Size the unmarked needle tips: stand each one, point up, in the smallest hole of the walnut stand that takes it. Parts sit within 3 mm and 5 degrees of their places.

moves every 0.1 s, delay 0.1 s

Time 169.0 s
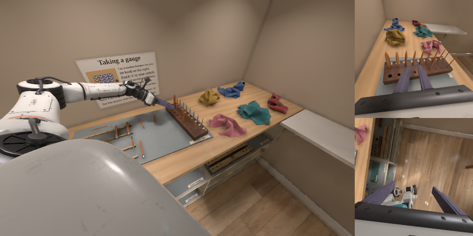C541 R587557220507599513551508414128e593505138 L492609399579558518539474412028e403546325 E542541

L476497493485491506500
L476498493485491506500
L475498493486491505500
L473500492486491505500
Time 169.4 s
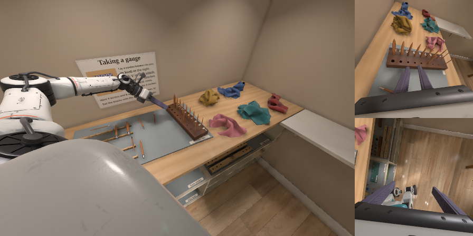C541 R587557220507599513551508414128e593505138 L481608396571569515554460426028e400542322 E542541

L472500491486491506500
L472501491487490506500
L471501492487489506500
L471502491487490506500
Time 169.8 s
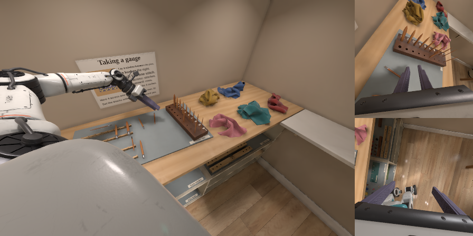C541 R587557220507599513551508414128e593505138 L469608392563577510568452444028e396538319 E542541

L471502491487490506500
L471503491488489506500
L471503491488489507500
L472504491488489507500
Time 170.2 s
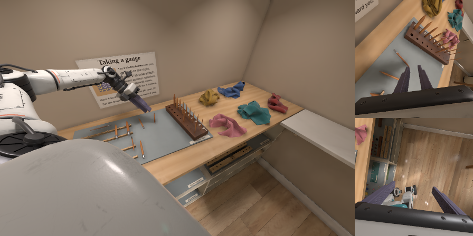C541 R587557220507599513551508414128e593505138 L456609388555584505580450466028e394535317 E542541

L473505491488489508500
L473505491489489508500
L474505492489489508500
L475506492489489508500
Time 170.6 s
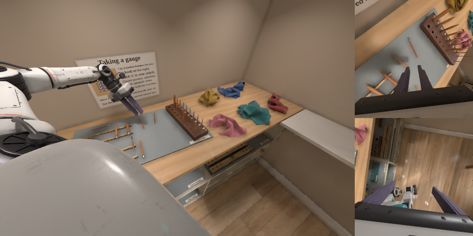C541 R587557220507599513551508414128e593505138 L444611384544590498589456489028e393534315 E542541

L477506492489489509500
L479506492489489509500
L480507492489489509500
L482508493490490510500
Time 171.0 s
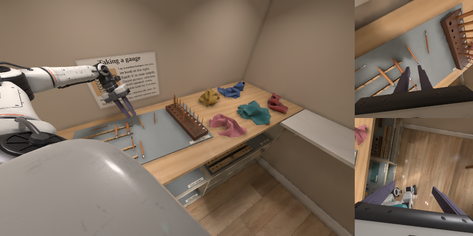C541 R587557220507599513551508414128e593505138 L434614381534594489594468512028e394534316 E542541

L484508493490490510500
L487508494489490510500
L489508495489490510500
L491509495489490510500
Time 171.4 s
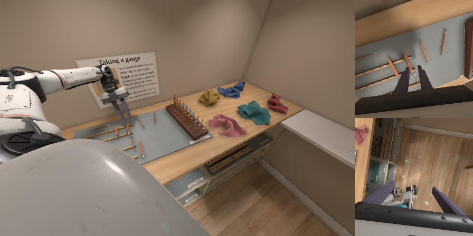C541 R587557220507599513551508414128e593505138 L427617378522595478594485531028e397538320 E542541

L494508495490491510500
L497507497494495507500
L499506498
L499505498
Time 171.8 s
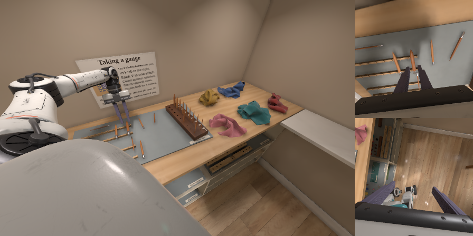C541 R587557220507599513551508414128e593505138 L425620376514594469591500541028e402544324 E542541

L500504499
hold
hold
L500500500
hold
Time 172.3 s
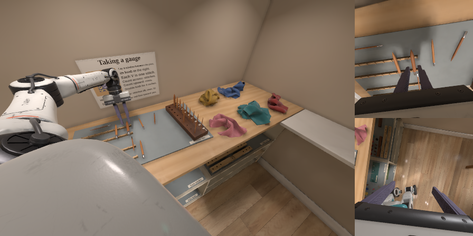C541 R587557220507599513551508414128e593505138 L425622376514594469591500541028e402544324 E542541

L500502499
L501511496
L502520493
L503521493
L503516495
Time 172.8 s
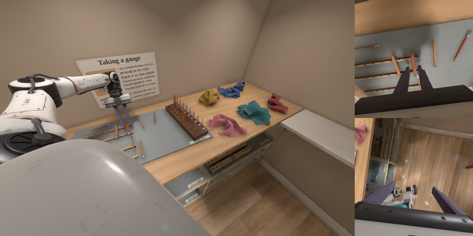C541 R587557220507599513551508414128e593505138 L425626374514594469591500541028e401544324 E542541

L502510496
L501505498
hold
hold
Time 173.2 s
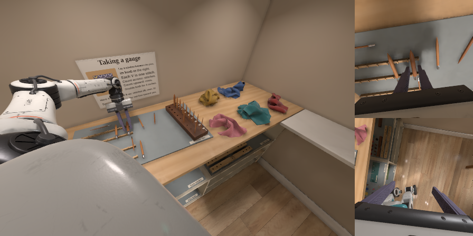C541 R587557220507599513551508414128e593505138 L426631372514594469591500541028e401545324 E542541

L500500500500501500473
hold
hold
hold
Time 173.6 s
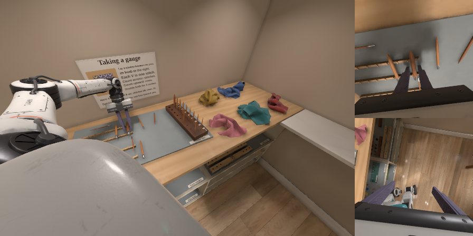C541 R587557220507599513551508414128e593505138 L426632372514594469592500540018e401545324 E542541

hold
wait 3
L500496500
L501491501501500499500
L502485502504502495500
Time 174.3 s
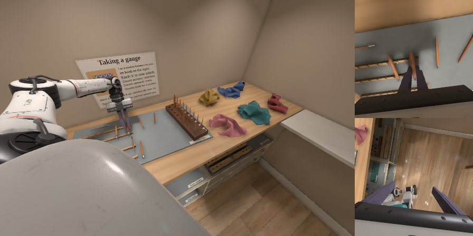C541 R587557220507599513551508414128e593505138 L426630372514594469592500540014e401545323 E542541

L505482504507505491500
L507481505509507488500
L509481507510507487500
L511482509510508488500
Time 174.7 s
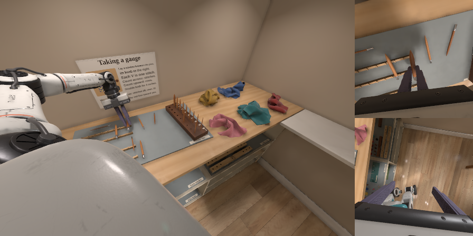C541 R587557220507599513551508414128e593505138 L429623374525594478593483532014e397538320 E542541

L512483510509508488500e493495492
L514484511509509489500
L516484513510509489500
L518485513510509489500
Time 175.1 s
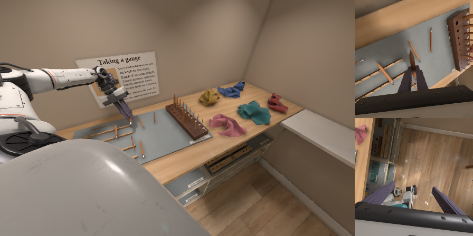C541 R587557220507599513551508414128e593505138 L434615379539591488592463515014e394534316 E542541

L518485515510510489500
L519486516511510490500
L521488516511510491500
L522489517511510492500
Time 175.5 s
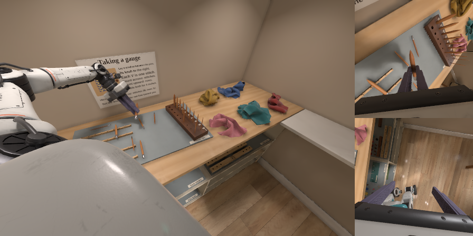C541 R587557220507599513551508414128e593505138 L442609386551586495586448495014e394535316 E542541

L522489518511510492500
L522490518512511492500
L522491518512511493500
L523492518512510494500
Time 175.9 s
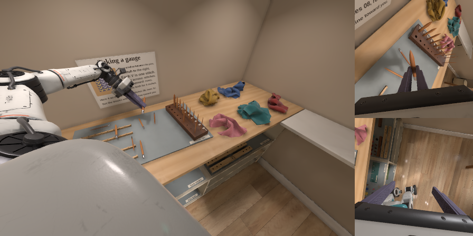C541 R587557220507599513551508414128e593505138 L451605392560580500577442474014e397538320 E542541

L523493518513510495500
L523494518514510495500
L522495518514509495500
L522496518514508496500
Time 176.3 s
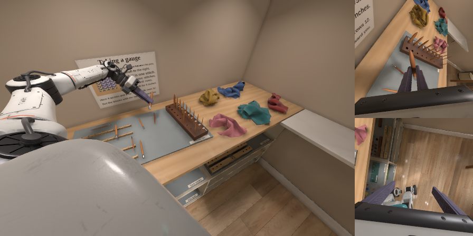C541 R587557220507599513551508414128e593505138 L461601400567574504566443451014e402543324 E542541

L522497518515508497500
L521498518516507497500
L520499517516506497500
L519501516516504497500
